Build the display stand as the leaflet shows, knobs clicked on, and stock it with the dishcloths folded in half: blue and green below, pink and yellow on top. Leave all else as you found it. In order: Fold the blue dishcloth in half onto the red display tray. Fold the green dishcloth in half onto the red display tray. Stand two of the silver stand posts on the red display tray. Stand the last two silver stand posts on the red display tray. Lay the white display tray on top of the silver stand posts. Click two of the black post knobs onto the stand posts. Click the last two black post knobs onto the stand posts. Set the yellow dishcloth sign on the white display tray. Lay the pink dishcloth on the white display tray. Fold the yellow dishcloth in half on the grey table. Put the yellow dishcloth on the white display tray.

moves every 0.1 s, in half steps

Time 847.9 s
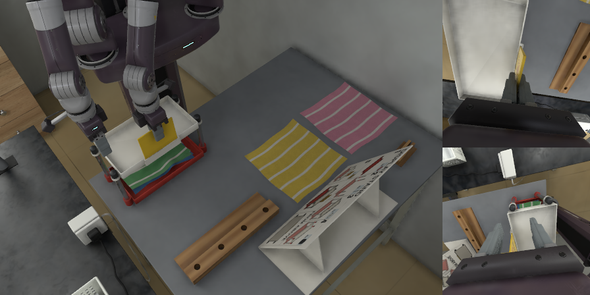C553 R398707417500600500436500577057e393593459 L433720435500600500564500423008e449611479

hold
L501502502
L501508502
L502512503
L501510504
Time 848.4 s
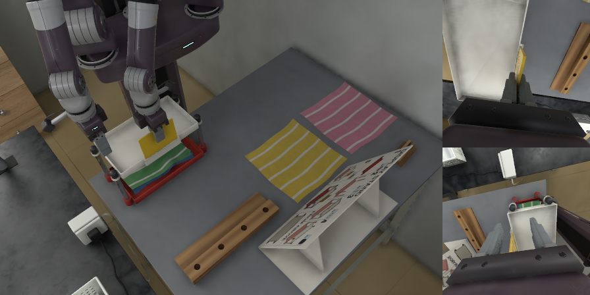C553 R398707417500600500436500577057e393593459 L433721435500600500564500423008e449612479

L499510503
L499510503
L502510503
L501508502
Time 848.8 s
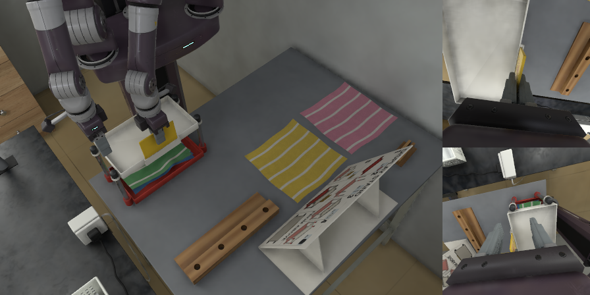C553 R398707417500600500436500577057e393593459 L433724435500600500564500423008e448614478

L501504502
hold
hold
hold
L499500503500500500508
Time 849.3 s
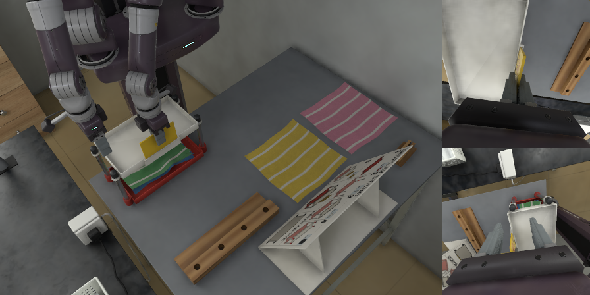C553 R398707417500600500436500577057e393593459 L433724435500600500564500423008e448614477

hold
hold
hold
L501498504500500500517
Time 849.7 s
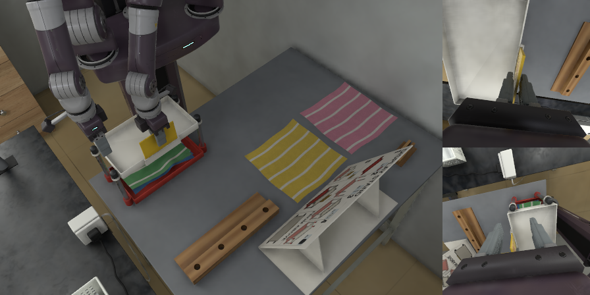C553 R398707417500600500436500577057e393593459 L433725435500600500564500423016e448615477

L501496504
L502484503498500501511
L501464502
L499436503500500500512
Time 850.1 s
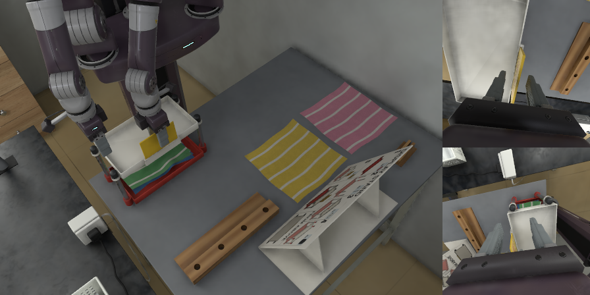C553 R398707417500600500436500577057e393593459 L433721435499600499564500423044e449612479

L499408503
L499416503
L502456503
hold
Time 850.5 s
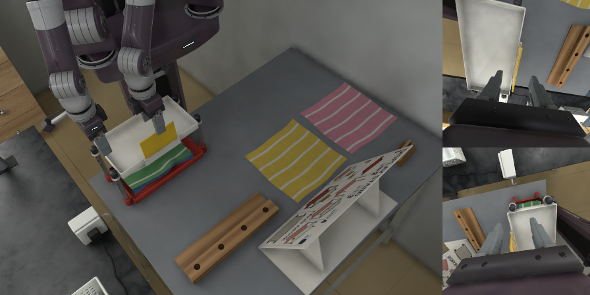C553 R398707417500600500436500577057e393593459 L433707435500600499564500423056e451604485

L501498502
hold
R508498504 L514498510500492500500
R520496508 L539498522500476500500
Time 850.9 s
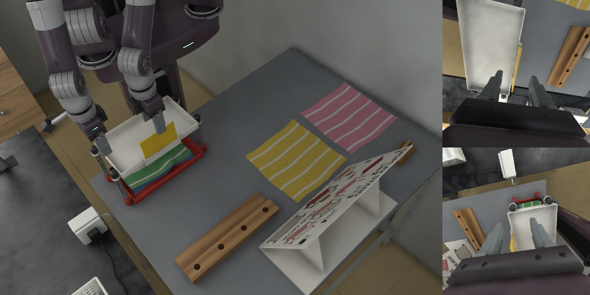C553 R398707417500600500436500577057e394593459 L434707435500600500565500424056e451604485

R531494510 L558498531500464500500
R537494511 L563498532500462500500
R537496511 L563500532500462500500
R535496512 L560500531501462497500
